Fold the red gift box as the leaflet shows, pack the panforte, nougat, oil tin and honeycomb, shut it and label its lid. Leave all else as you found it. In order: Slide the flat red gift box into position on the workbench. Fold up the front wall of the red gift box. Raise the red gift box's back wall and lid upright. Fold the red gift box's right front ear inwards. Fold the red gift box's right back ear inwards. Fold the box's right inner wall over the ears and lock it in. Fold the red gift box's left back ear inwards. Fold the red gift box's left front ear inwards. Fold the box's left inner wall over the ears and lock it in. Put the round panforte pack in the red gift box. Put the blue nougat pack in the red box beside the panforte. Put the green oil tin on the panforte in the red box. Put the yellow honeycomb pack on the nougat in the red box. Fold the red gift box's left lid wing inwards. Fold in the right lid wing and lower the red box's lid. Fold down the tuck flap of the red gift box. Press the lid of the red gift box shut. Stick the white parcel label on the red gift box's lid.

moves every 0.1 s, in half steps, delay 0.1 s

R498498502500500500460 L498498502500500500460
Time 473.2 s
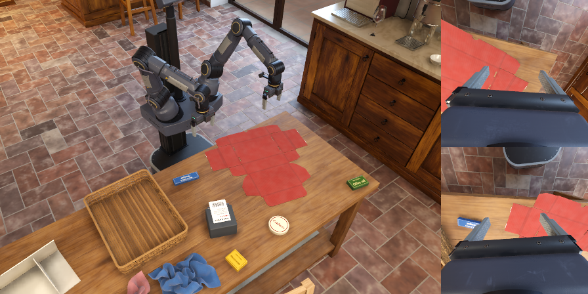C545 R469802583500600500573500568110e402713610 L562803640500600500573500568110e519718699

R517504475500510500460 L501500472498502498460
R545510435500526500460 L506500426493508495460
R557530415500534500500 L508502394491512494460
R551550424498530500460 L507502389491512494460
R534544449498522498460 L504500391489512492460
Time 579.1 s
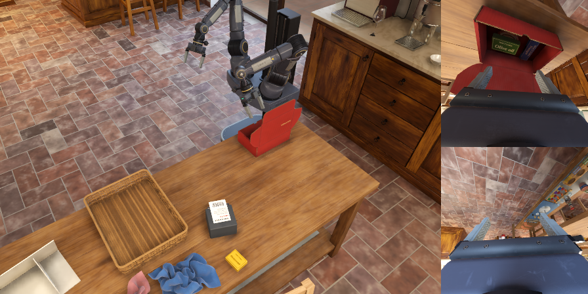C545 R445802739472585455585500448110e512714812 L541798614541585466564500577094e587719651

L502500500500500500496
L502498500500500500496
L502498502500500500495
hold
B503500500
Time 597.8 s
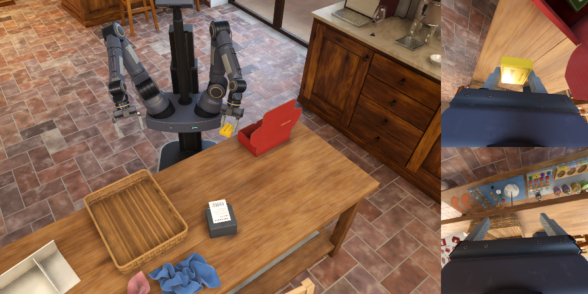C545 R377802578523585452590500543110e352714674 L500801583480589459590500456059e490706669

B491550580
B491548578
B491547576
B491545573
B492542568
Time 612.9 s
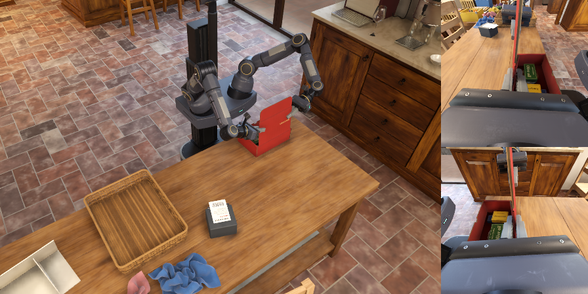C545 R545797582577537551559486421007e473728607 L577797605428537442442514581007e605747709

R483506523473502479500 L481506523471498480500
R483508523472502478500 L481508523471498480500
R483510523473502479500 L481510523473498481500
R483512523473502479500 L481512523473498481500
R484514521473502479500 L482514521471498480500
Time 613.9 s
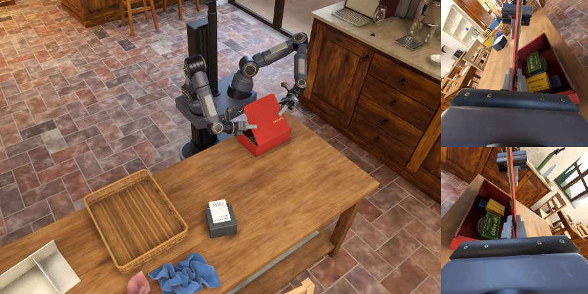C545 R537804593590527533542428444007e461722610 L568804616441528424460572557007e610757732

R489522516475500479500 L487524516471500482500
R492518513479500482500 L490520512476500487500
R495510507 L493510507487500495500
R497502504499500496500
hold
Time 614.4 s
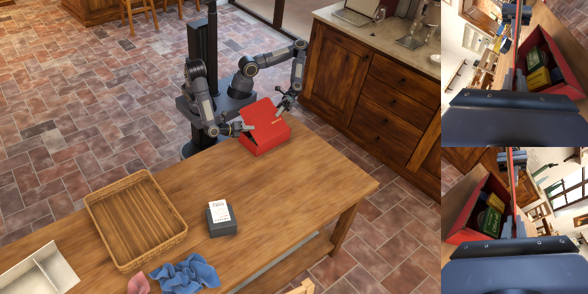C545 R535809596594521529532414459006e461726606 L566809619445520419470586542007e613773740

R500498502
R500498502502500498523
hold
hold
hold
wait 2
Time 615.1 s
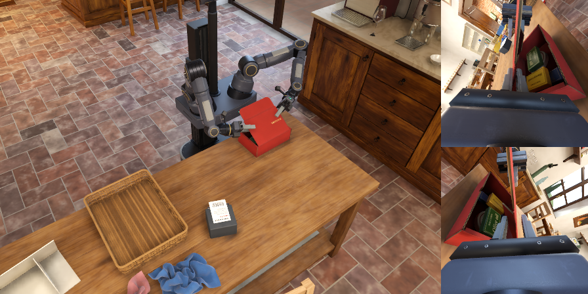C545 R535809596594520529531414459030e461726606 L566809619445520419470586542007e613773740

R488496498
R466492487
R441486477
R424484469
R425480476494496499540
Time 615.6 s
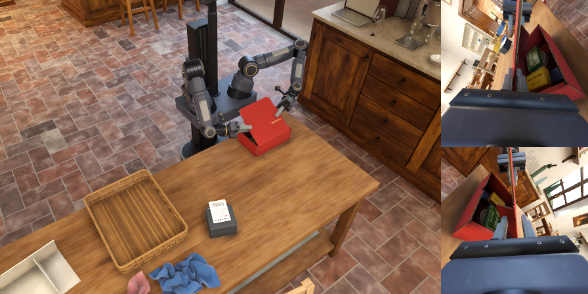C545 R529807593594520529531414458029e458725606 L566809619445520419470586542007e613773740

R445472490478484498540
R471468503460472497540
R490476510444462496540
R501480516434454496540
R509478518429452497500
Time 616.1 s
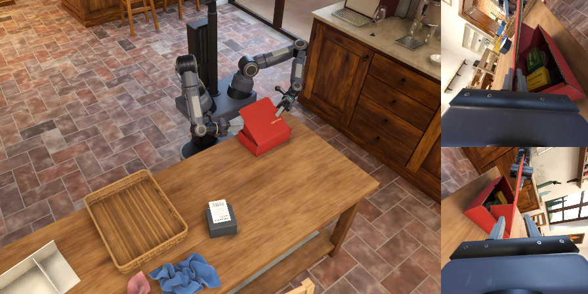C545 R516801591588527540534406490049e451721611 L566809619445520419470586542007e613773740

R511474518430452495500
R511474518430452495500
R511474516432452495500
R512472514431452497500
R512474514431454497500
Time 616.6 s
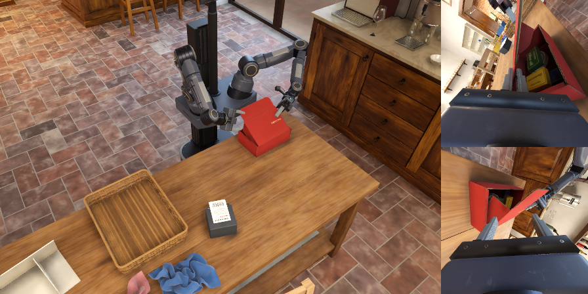C545 R519795595568555548517424563075e448715621 L566809619445520419470586542007e613773740

R514474515430452495500
R516474513430452495500
R520478514433454498500
R532484522438454505500
R553494541453458524500
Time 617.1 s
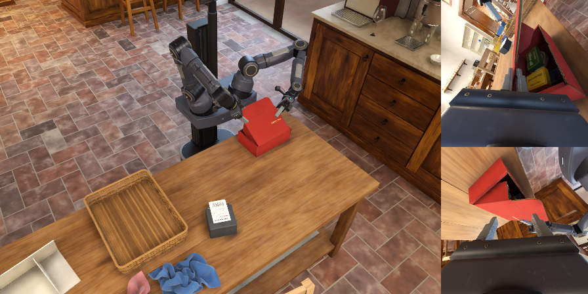C545 R524788599552580530478478595075e442711632 L566809619444520419470586542007e613773739

R571502554464466538500e579496501
R577508557470472543500e607498506
R578510560470472541500
R579510558470472539500
R563516546476478532500
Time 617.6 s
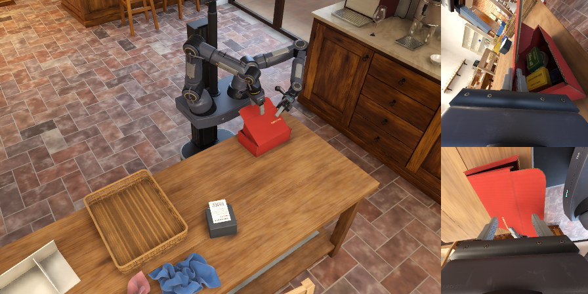C545 R543789612516598510450499586075e463711634 L566809619444520419470586542007e613773739

R532532526486488518500
R502544511
R488548510
R487546514
R493548505 L500496500500500502500
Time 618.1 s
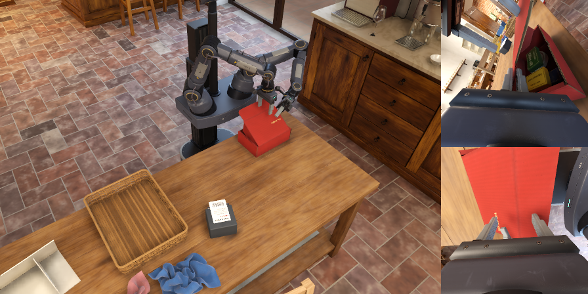C545 R551798619500600500441500581075e478714637 L566809619444520419470586542007e613773739

R501550494 L500494500
R512544478
R521536465
R526528458
R523522462 L493498505498502502500
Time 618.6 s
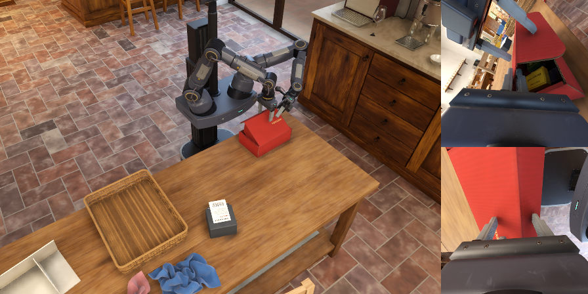C545 R553808617499600501440499580076e484717634 L567809619446520419470586542007e613773740

R510520479 L495504507493504497500
R499518496 L495508507487504493500
R494514501 L492510509485504493500
R491508502 L492510511487502492500
R491506506 L492512511485502491500
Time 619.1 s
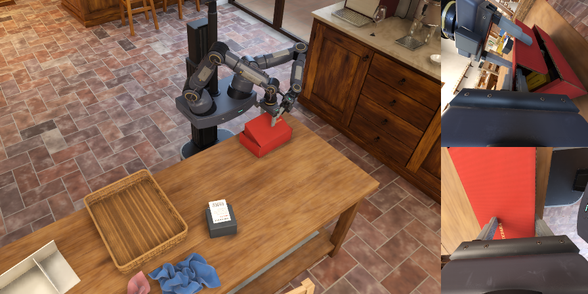C545 R555813614500600500440500580076e488719633 L567811619446517418474590535007e614780741

R491504506 L492512509487502492500
R493502503
hold
hold
R485486517
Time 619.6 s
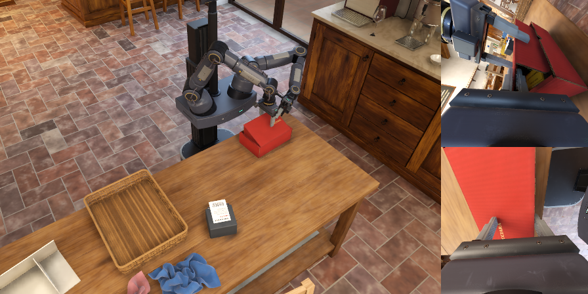C545 R554814615500600499440501580077e487718633 L566813620446513417480594528007e614786743

R471474535
R465472544
R468480543e469480523 L498500502498500500511
R478490528e483488517
R490496510
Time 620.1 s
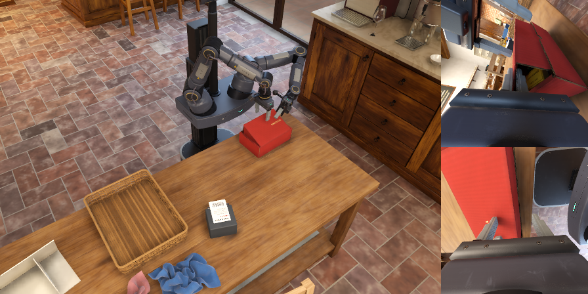C545 R549810622500600500441501581075e480714637 L566813620446513417480594528007e614786743

hold
hold
hold
L499498504500500500500
L512496521
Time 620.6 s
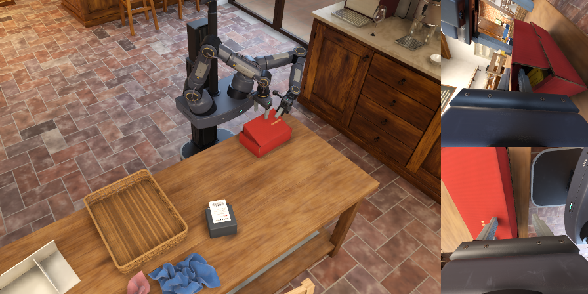C545 R547809624500600500441500581075e479713638 L566813621446513417480594527018e614787744

L529492542
L539490554
R498502502 L544488559
R495516503 L551482563e467474559
R493532507 L554472559e466468553
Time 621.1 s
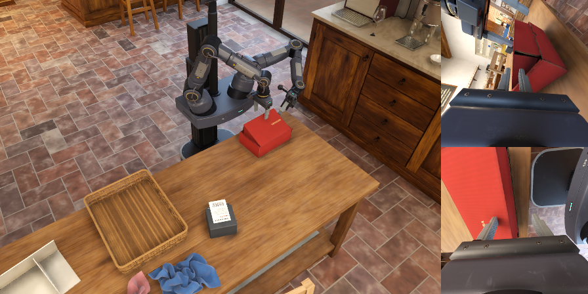C545 R547809624500600500441501581075e479713638 L576811633446513417480594528018e609782756

R493538507 L560456550e468460539
R493538505 L556448537e478462522
R495534503 L533464518
R496530501
R498526502
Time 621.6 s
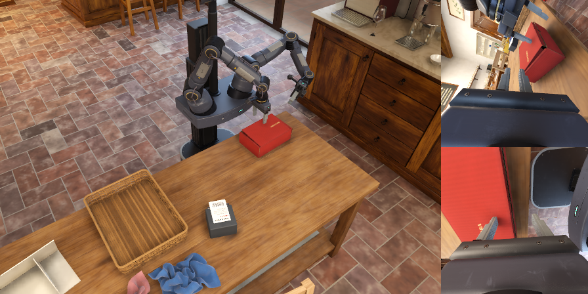C545 R546818626500600500441500581075e483715638 L589802643446513417480594528018e602772765

R498520502
R498510502
hold
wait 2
R498506502
L498498500
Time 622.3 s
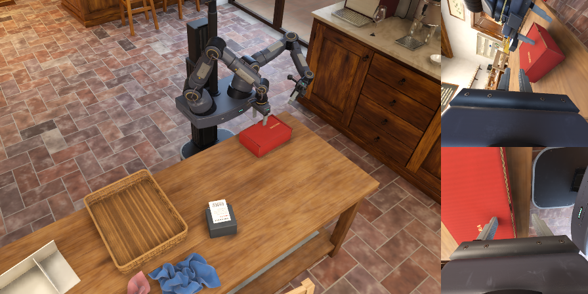C545 R546822626501600499441502581075e484715637 L589802643446513417480594527018e602773765

L498498498
hold
hold
hold
R496470499 L494496489487516483482
R492438490502500500463 L490492476474532467500
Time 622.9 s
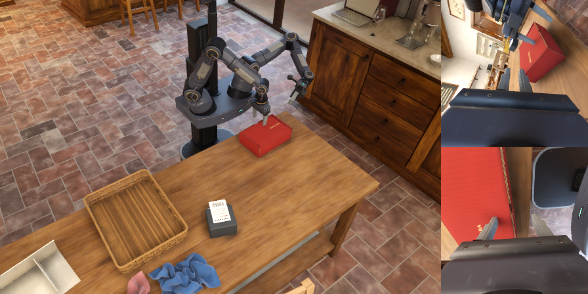C545 R546822626501600499441501581075e484715638 L589802643446513417481595527018e602773765

R478440455493504497500 L487490471469538460500
R458468421481508492500 L487492473469538462500
R448486399476508489500 L489492473469538462500
R444496388472508487500 L489494473469536460500
R441498383472510487500 L489494473469536460500
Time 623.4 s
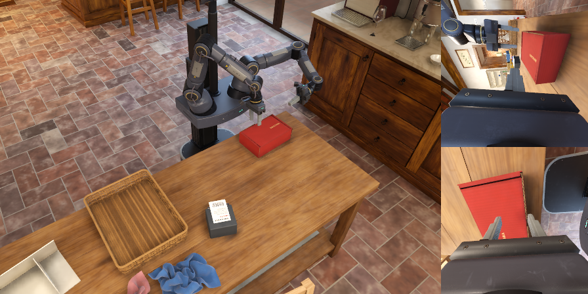C545 R537812607507599485446516582049e472711637 L586800635424515437522597497000e611781749

R440496385472510489500 L491494474469536462500
R441496383472510489500 L493496474469538462500
R443496383470510486500e482500501 L493496474469538460500e514506425
R441496383470512486500e491500502 L493496472469536460500
R442494385468512486500 L493498472469536462500
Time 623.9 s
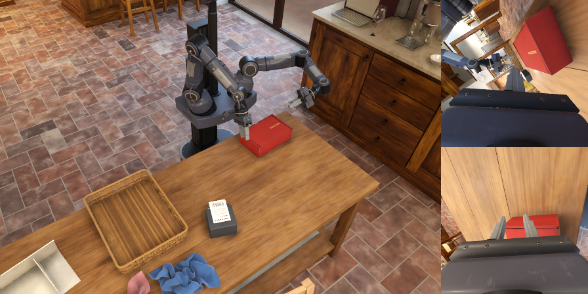C545 R523811578515591462456541580038e462710635 L585799628414528457546580461000e617783730

R440494385468510486500 L495498473469536462500
R440498385468510486500 L495498473469536460500
R440502385470510488500 L497496473469536460500
R442504387474510489500 L499498473469536462500
R442504387476510489500 L499498471469536462500
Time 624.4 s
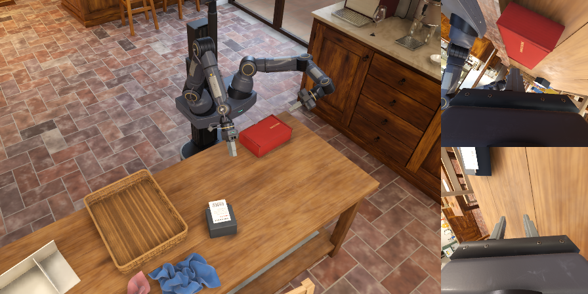C545 R506811544520573435471568567038e470712634 L584799620418553477548540422000e617779711

R441506383474510487500e611566452 L498496469469538460500
R441506383470510486500e598580435 L500496469467538459500
R440506385470510488500e575588425 L501498472470534464500
R440506385470510488500 L499498484482520476500
R445508394472508489500 L497498495494506491500
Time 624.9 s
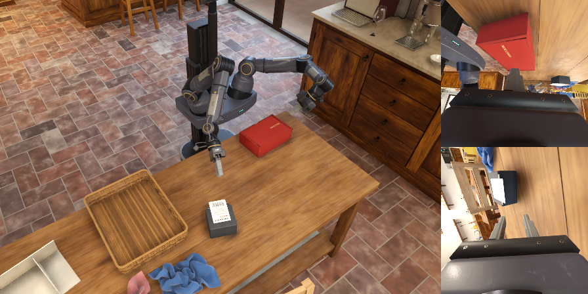C545 R489813513520552417485585550038e494729620 L585799612434573484525501403000e614773698

R465504436481506492500
R488500479
hold
hold
hold
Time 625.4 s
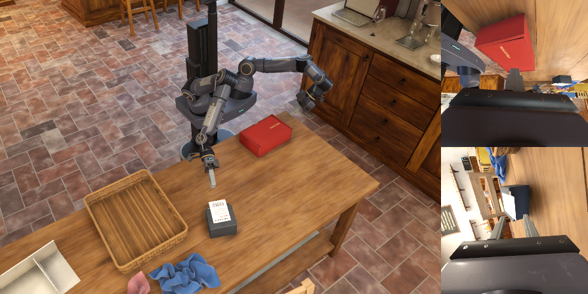C545 R483814501520542412491591541038e498741609 L585798612435574483524500403000e613772697

hold
hold
R502500500
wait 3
R506504477
R513512452
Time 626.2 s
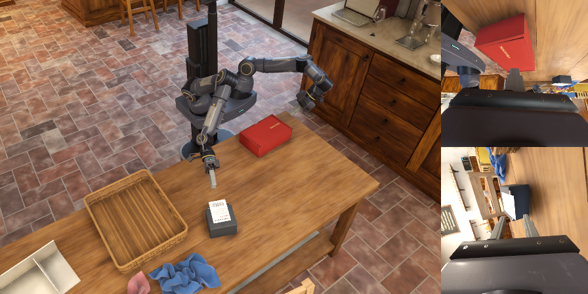C545 R484815501520542412491591541038e498741609 L585798612435574483525500403000e613772697

R514516446
R513514452
R512512459
R509512463
R507510465500498500500
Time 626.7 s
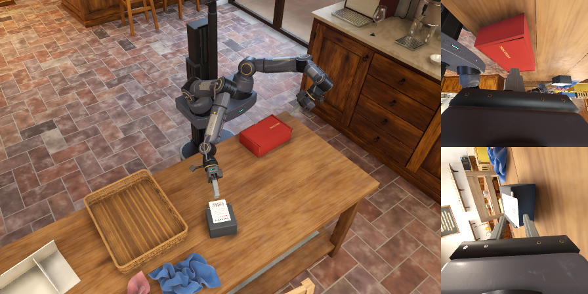C545 R488818488520542412491591541038e496748601 L585798612435574483525500403000e613772697

R506502471
R503498486
R500496500500500500462
hold
R499498504
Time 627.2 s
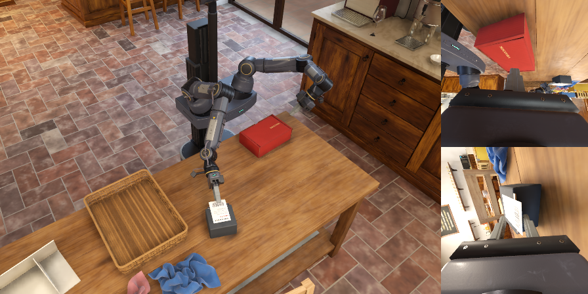C545 R489820482520542412490591541038e493751597 L585798612435574483525500403000e613772697

hold
hold
hold
R498498502
R498478502
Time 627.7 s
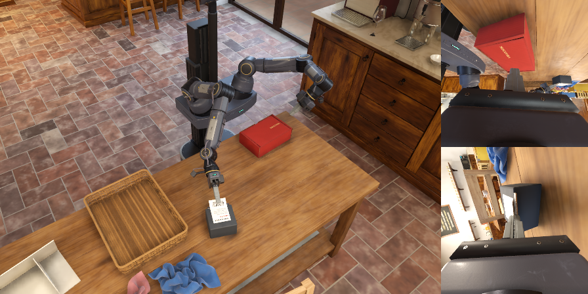C545 R489820482520542412490591541000e494751597 L585798612435574483525500403000e613772697

R498454502e488472510
R499436504e481458517
R501426506
R502420513 L500500502
R506422523
